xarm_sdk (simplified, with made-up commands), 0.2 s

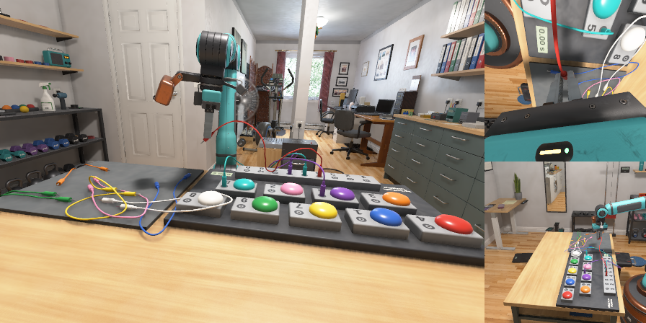R 529 166 166, 5 -8 -100, 84 54 0, 11. Base. Camera 1115 511 289, -89 -35 -29, -38 92 3
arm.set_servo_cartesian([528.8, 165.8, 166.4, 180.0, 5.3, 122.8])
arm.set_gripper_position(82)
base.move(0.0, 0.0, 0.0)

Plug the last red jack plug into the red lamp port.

arm.set_servo_cartesian([517.5, 254.0, 165.2, 180.4, 2.6, 127.3])
arm.set_gripper_position(0)
base.move(0.0, -0.2, 0.0)
